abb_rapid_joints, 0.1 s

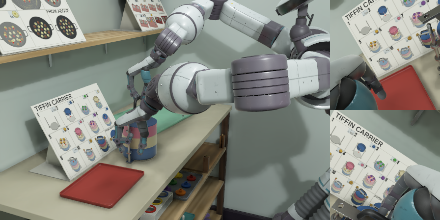R joints 142 19 -113 107 72 -73 101, 721 70 259, 1 0 -100, 99 -17 1, 7, tips 21 42 153, 29 69 154, 5 70 154. L joints 135 69 -121 122 54 -56 67, 673 314 136, 0 1 -100, -100 0 0, 28, tips 21 -25 153, 22 -91 155, 9 -54 93. Torso joints 456. Base. Camera 280 1416 635, 23 -93 -29, -97 -24 1
T_ROB_R: MoveAbsJ [142.5,19.2,-113.5,107.0,72.2,-73.5,101.2], vmax, fine, tool0;
T_ROB_R: g_MoveTo 7.2;
T_ROB_R: Set_thumb [21.4,42.1,152.6];
T_ROB_R: Set_index [29.3,69.2,154.5];
T_ROB_R: Set_middle [5.4,70.2,154.2];
T_ROB_L: MoveAbsJ [135.2,68.7,-121.3,122.3,53.7,-56.3,67.0], vmax, fine, tool0;
T_ROB_L: g_MoveTo 27.6;
T_ROB_L: Set_thumb [21.3,-24.7,153.3];
T_ROB_L: Set_index [22.3,-91.1,154.7];
T_ROB_L: Set_middle [8.7,-54.4,92.5];
Set_torso [456.3];
Set_base [0.0,0.0,0.0];

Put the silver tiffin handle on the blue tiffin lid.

T_ROB_R: MoveAbsJ [142.2,18.9,-114.0,105.9,73.7,-72.9,100.6], vmax, fine, tool0;
T_ROB_R: g_MoveTo 0.0;
T_ROB_R: Set_thumb [22.6,53.4,149.4];
T_ROB_R: Set_index [29.1,61.2,151.5];
T_ROB_R: Set_middle [5.7,66.9,152.6];
T_ROB_L: g_MoveTo 27.7;
T_ROB_L: Set_thumb [21.0,-24.4,153.2];
T_ROB_L: Set_index [22.2,-91.1,154.7];
T_ROB_L: Set_middle [8.6,-54.4,92.4];
Set_base [-0.1,-0.1,0.0];
